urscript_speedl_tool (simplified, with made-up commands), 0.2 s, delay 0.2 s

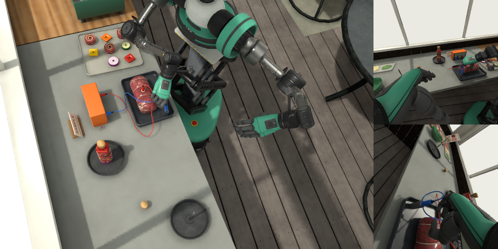R 4 1325 745, -32 95 0, -3 -1 -100, 11, tips 18 28 107, 17 66 108, 6 43 74, -10 40 66, -21 39 59. L 357 1116 563, -28 83 47, 89 4 45, 96, tips 15 12 123, 21 -106 124, 4 -106 125, -13 -107 122, -28 -104 102. Base. Camera 1422, 9 90 43, 99 -10 0

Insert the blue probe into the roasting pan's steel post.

right: speedl(in_tool([0.000, 0.003, 0.018, 0.00, 0.00, 0.00]), a=5)
right: rq_move(226)
right: set_thumb([0.000, 0.000, 0.000])
right: set_index([0.000, 0.000, 0.000])
right: set_middle([0.000, 0.000, 0.000])
right: set_ring([0.000, 0.000, 0.000])
right: set_little([0.000, 0.000, 0.000])
left: speedl(in_tool([0.000, 0.000, 0.000, 0.00, 0.00, 0.00]), a=5)
left: rq_move(0)
left: set_thumb([0.000, 0.000, 0.000])
left: set_index([0.000, 0.000, 0.000])
left: set_middle([0.000, 0.000, 0.000])
left: set_ring([0.000, 0.000, 0.000])
left: set_little([0.000, 0.000, 0.000])
set_base([0.000, 0.000, 0.00])
